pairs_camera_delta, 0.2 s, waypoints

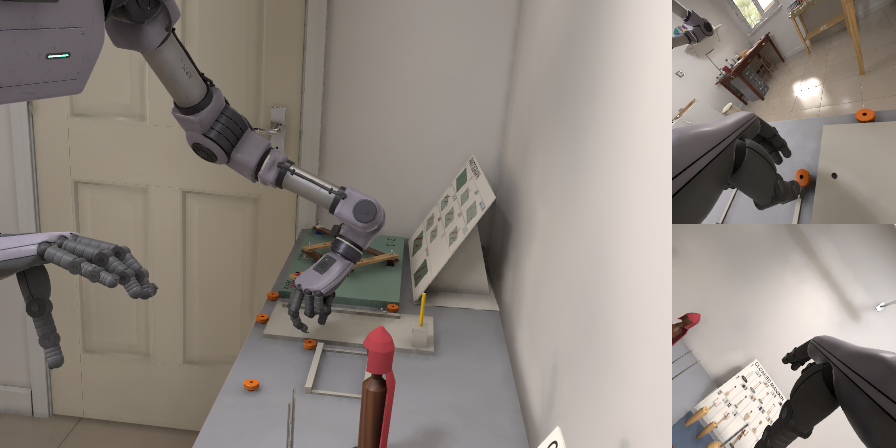R -240 99 757, 61 79 -2, 79 -61 -6, 96, tips 15 -12 123, 26 105 124, 5 106 125, -16 106 122, -40 102 103. L -47 186 1444, -5 95 30, 82 -13 56, 31, tips 15 -24 125, 23 -70 125, 5 -70 125, -11 -40 66, -27 -38 59. Base. Camera 690, 6 -95 -31

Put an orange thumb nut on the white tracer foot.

R: position x=+0 y=+0 z=+0 rotation rx=+0.1 ry=-0.1 rz=+0.0 index index_x=+0 index_y=+0 index_z=+0 middle middle_x=+0 middle_y=+0 middle_z=+0 ring ring_x=+0 ring_y=+0 ring_z=+0 | L: position x=-1 y=+11 z=+4 rotation rx=+0.1 ry=+10.3 rz=+3.6 grip=-1 thumb thumb_x=+0 thumb_y=+0 thumb_z=+0 index index_x=+0 index_y=+0 index_z=+0 middle middle_x=+0 middle_y=+0 middle_z=+0 ring ring_x=+0 ring_y=+0 ring_z=-1 little little_x=+0 little_y=+0 little_z=+1 | base forward=+0 left=+0 turn_left=+0.0
